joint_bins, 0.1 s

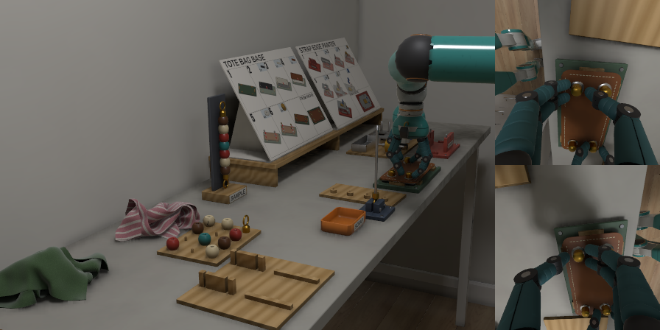R joints 76 62 -63 113 81 -88 -100, 433 -190 45, 0 0 -100, -97 23 1, 22, tips 0 -20 145, 12 19 146, -12 19 147. L joints 105 29 -89 96 -88 74 79, 413 -39 45, -1 0 -100, 99 -16 0, 21, tips 0 19 145, 12 -18 146, -12 -19 147. Torso joints 456. Base. Camera 273 1489 484, 34 -90 -27, -94 -35 -3

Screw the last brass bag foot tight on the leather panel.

129 128 126 128 128 129 83 44 128 128 128 128 128 128 128 128 128 128 128 128 127 130 127 171 28 128 124 128 128 131 128 128 132 128 128 128 128 128
